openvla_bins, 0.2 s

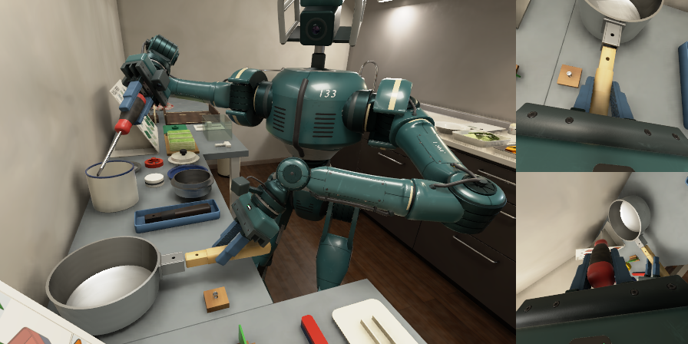R -260 -123 581, -13 83 -54, 24 55 80, 29. L -73 158 554, -68 73 8, -32 -40 86, 27. Base. Camera 1280, 3 -91 -40

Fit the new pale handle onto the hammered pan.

128 128 128 128 128 128 3 124 129 127 128 128 128 1 128 128 128
